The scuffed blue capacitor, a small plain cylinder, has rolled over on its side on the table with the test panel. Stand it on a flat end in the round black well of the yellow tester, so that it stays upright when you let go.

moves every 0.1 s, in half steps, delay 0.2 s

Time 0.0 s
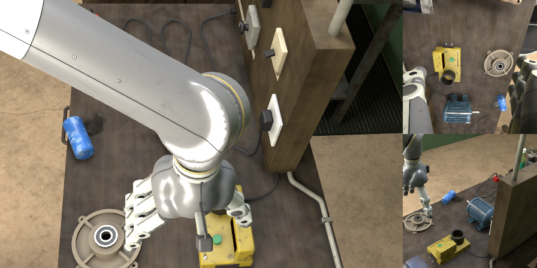C554 R508668328500600500400500490152t500408676i530590678m500590678r470590678e417565343

hold
Ri500503499r500503499
Ri500513494r500513494
Ri500520490r500520490
Ri500528483r500528483
Ri500521485r500521485
Ri500511491r500511491
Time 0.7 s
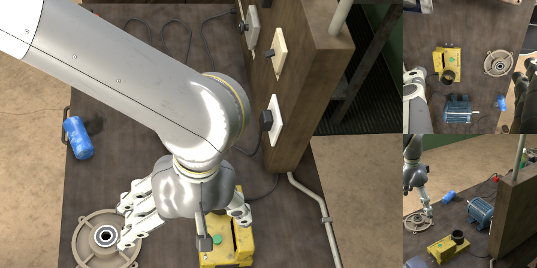C554 R508668328500600500400500490152t500408676i530611668m500590678r470611668e417565343

Ri500505496r500505496
hold
Rt500501500i500507494m500499500r500507494
R491500511499492499500t500509500m500491500
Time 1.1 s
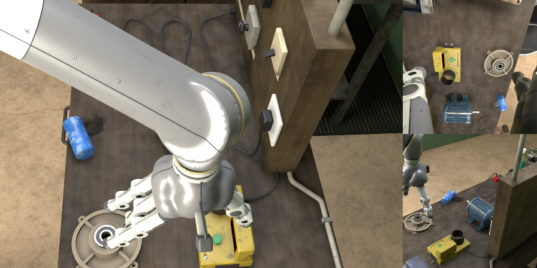C554 R508668328500600500400500490152t500407676i530621661m500590678r470621661e417565343

R479502527497482500500t500512500m500488500
R467502547496470498500t500511499m500489499
R456504562494460497500t500509499m500490499
R449506574493452498500t500507500m500489500
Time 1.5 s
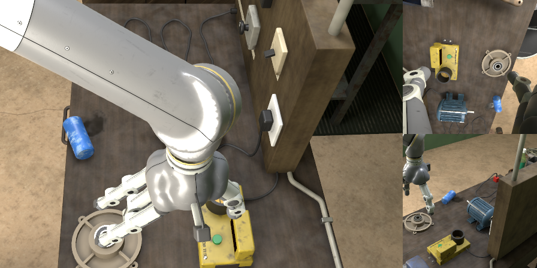C554 R503669335501600498404501473134t500420676i530625657m500577678r470625657e412562345

R441508581492446500500t500507500m500488500
R440508585490444501500t500507500m500488500
R437510588489442502500t500507500m500495500
R437512588489440502500t500508500m500495500e458488517
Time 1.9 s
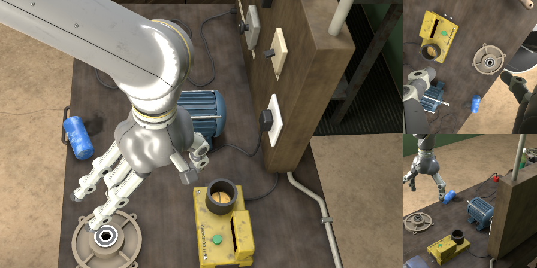C554 R492670351504600494419499441114t500427676i530625657m500564678r470625657e401557349

R438514586489440502500t500508500e460490515
R440514585487440504500t500501500m500498500e465498521
R438518586486438505500t500507501i500498502m500484500r500498502
R440520585487438506500t500502499i500500499m500499500r500500499
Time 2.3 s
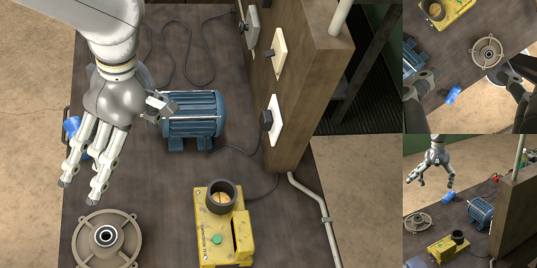C554 R476674372507599486461489409103t500434676i530625657m500559678r470625657e392556353

R441520581487440506500t500504499
R446522577485440508500t500502499i500502498r500502498
R446524574487440509500i500503497r500503497
R449526571485440511500i500503497r500503497
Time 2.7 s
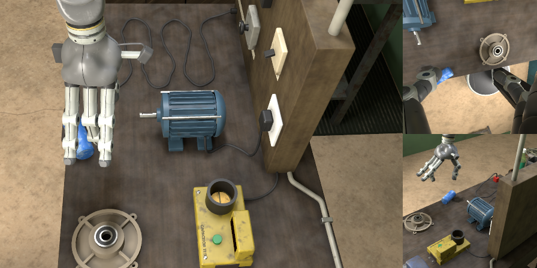C554 R465678388510597480502479402097t500437676i530621661m500558678r470621661e386558360

R452526566485440511500i500505496m500501500r500505496
R453528564484440512500
R456532559484440512500
R459534556484442515500
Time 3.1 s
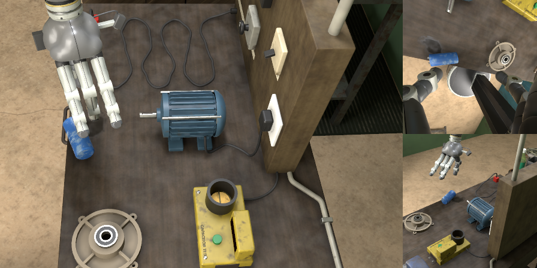C554 R454684403513596473548470417097t500438676i530622659m500559678r470622659e383563367

R462534551484442515500i500502498r500502498e506534530
R467538544482442516500e507534529
R471540540482442516500e506538530
R473542536482442516500e506540530
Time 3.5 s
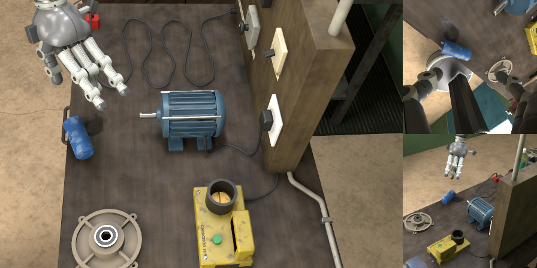C554 R446691414516593467582469452097t500438676i530623659m500559678r470623659e384571374

R477542529481444518500
R482542522482446519500i500503497r500503497
R487544515482448519500
R491542508484454518500
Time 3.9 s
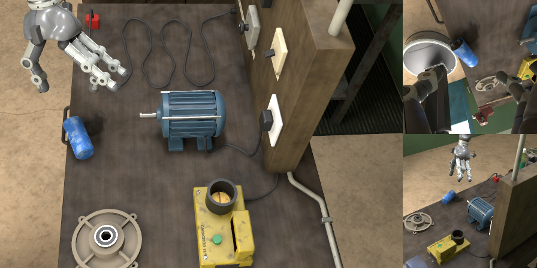C554 R441701421519590461597478496097t500438676i530623659m500559678r470623659e385580380

R494538505485460516500
R499534501487466515500
R499530499490470512500
R502524496491476508500
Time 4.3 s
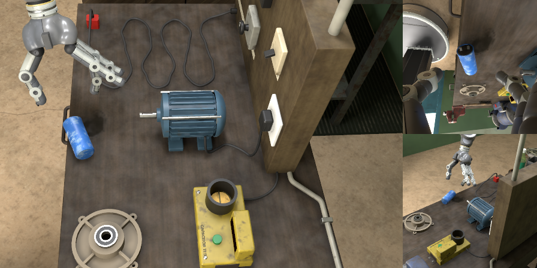C554 R440709422521588457595492530097t500438676i530622659m500559678r470622659e387588384

R500518497493482507500
R501512499497488506500
hold
R500500497500500500500
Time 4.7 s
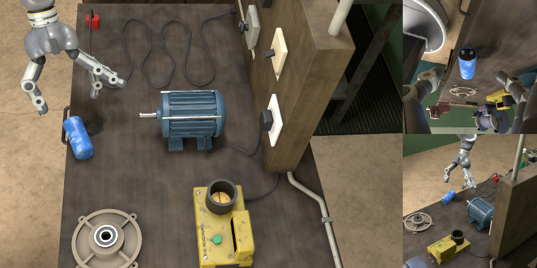C554 R440714421522587455590500544097t500438676i530622659m500559678r470622659e388591386

hold
Rt500501500i500502498m500499500r500502498
R502510493t500509500m500491500
R502528479t500512500m500488500
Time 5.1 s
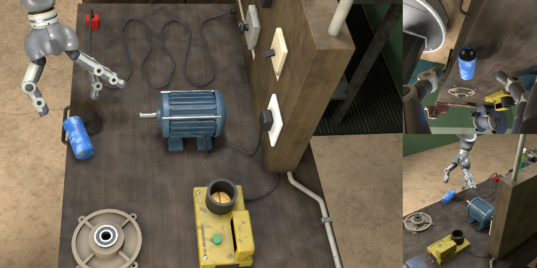C554 R440714421522587455590500544097t500438676i530622659m500559678r470622659e388591386

R506542471i500503497m500488500r500503497
R507550469t500507500m500488500
R510548472t500510500m500488500
R508540476t500511500m500488500
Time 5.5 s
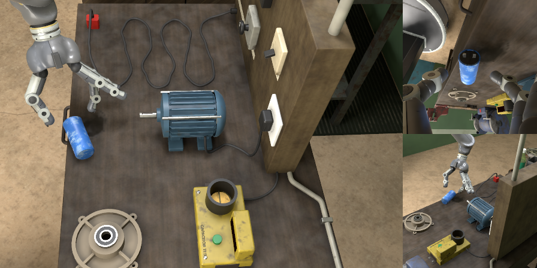C554 R441724415522587455590500544070t500450676i530621660m500543678r470621660e390593386

R506530483t500512500m500488500
R505518490t500512500m500489500
R503508494t500512500m500495500
R500504497t500504499m500494498
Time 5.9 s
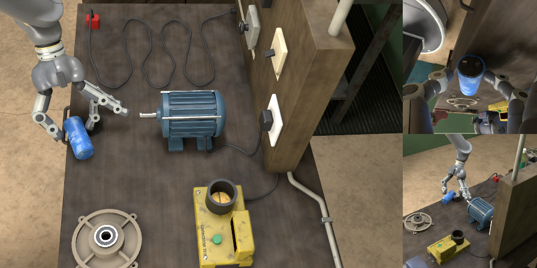C554 R443729412522587455590500544047t500461676i530621660m500531678r470621660e392596387

Rt500513496i500501499m500477492r500501499
Rt500523492i500497502m500460483r500497502
Rt500530489i500494505m500454477r500494505
Ri500493505r500493505
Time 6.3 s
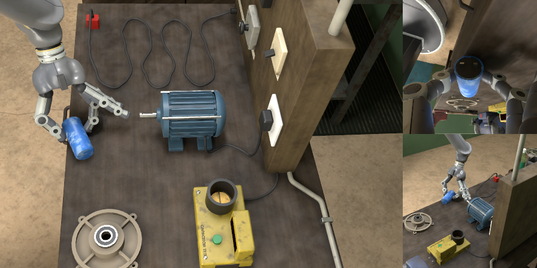C554 R443730411522587455590500544039t500466675i530618663m500528677r470618662e392597387

Rt500531488i500495503m500455477r500495503
Rt500530489i500496503m500455478r500496503
Ri500493504m500456478r500493504
R500490500
R501476499i500496502m500456479r500496502
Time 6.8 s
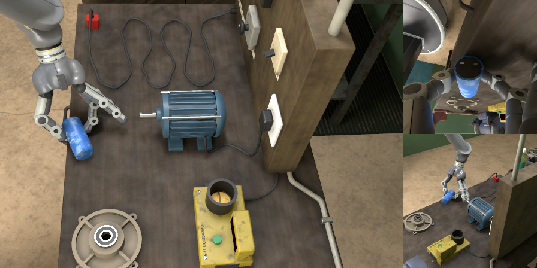C554 R443730411522587455590500544038t500466675i530609669m500527677r470609669e392597387

R506460497500502497500i500495503r500495503e499472487
R509450495503506492500i500494503r500494503
R515446492508514485500
R520444490510520478500
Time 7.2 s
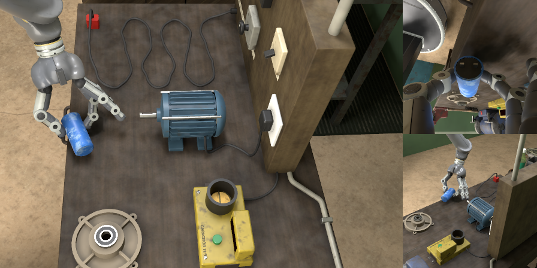C554 R444721411524587456591495541038t500466675i530600674m500527677r470600674e391590384

R531442483514526471500t500529490i500497501r500497501
R538440479518530467500
R548440472521532464500i500497501m500457479r500497501
R557444467526534463500
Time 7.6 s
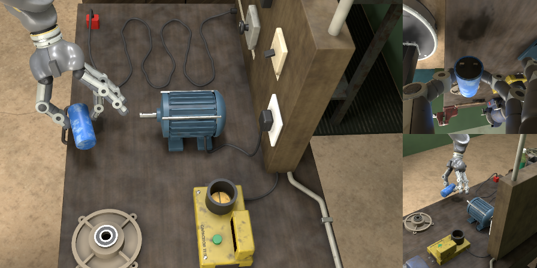C554 R451710407533585460594474522038t500466675i530596676m500527677r470596676e384580381

R565448465529534463500
R573452461529534463500
R577458460530534465500
R580464457533532465500e489488494
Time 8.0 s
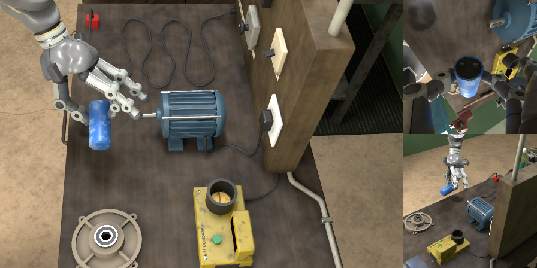C554 R467697398549581468582445485038t500466675i530595676m500527677r470595676e379572377

R584468456536530465500
R586472454537530466500
R584478453538530468500
R586484454540528469500
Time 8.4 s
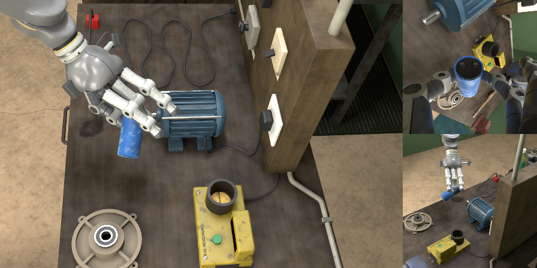C554 R484691390560576475562436455038t500466675i530595676m500527677r470595676e377571377

R584490456541528471500
R581494456542526472500
R577498460545524472500
R573502461545524472500
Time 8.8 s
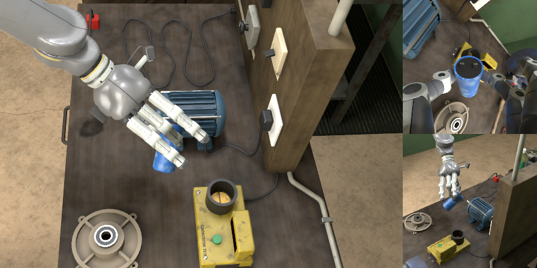C554 R505688379572567485532448421038t500466675i530595676m500527677r470595676e378579382

R562508465542520475500
R552512471541518479500
R544514476538516482500
R533516480533512486500e525540510
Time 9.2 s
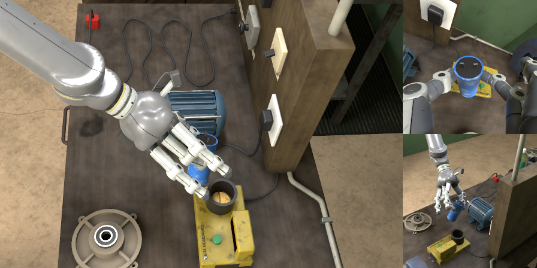C554 R517689373580559492513470406038t500466675i530595676m500527677r470595676e381591388

R526516484529510487500e527526503
R520514487525508488500e528518498
R517516489520506492500e527514497
R516516491516506494500e526512496
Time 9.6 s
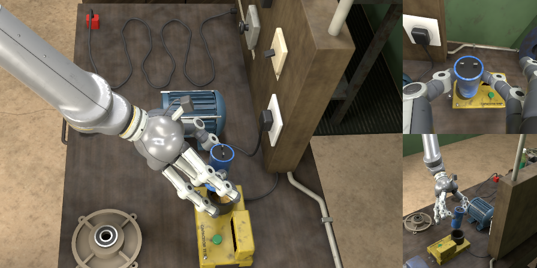C554 R524693369585552498502494400038t500466675i530595676m500527677r470595676e387597389

R509514495510504496500
hold
hold
hold
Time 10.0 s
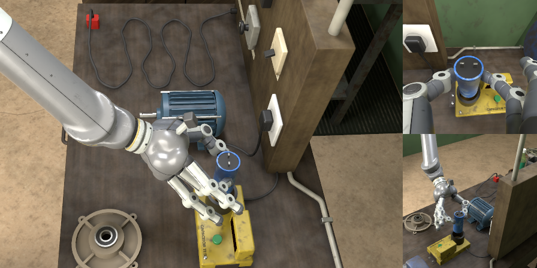C554 R526695368587550499499500400038t500466675i530595676m500527677r470595676e391599388

R500502500
R503512497503500500500e514502495
R503524494506500500500e524502491
R503532494504500499500e521514497
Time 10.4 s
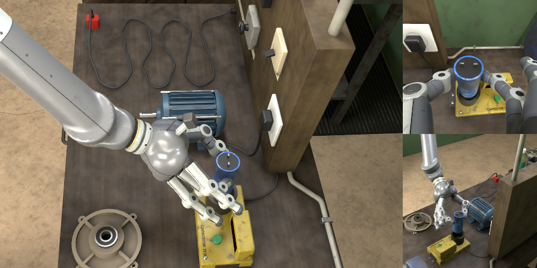C554 R526697368586550500499501400038t500466675i530595676m500527677r470595676e392599388

R501536499e514526503
R500536500e508532506
R500536500e508534506
R499534499e505530506
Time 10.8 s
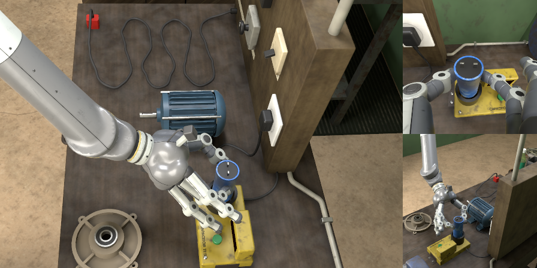C554 R527704367587550500499502400038t500466675i530595676m500527677r470595676e396604388

R499528499e503524506
R499520501e500520506
R499512501
R500506500
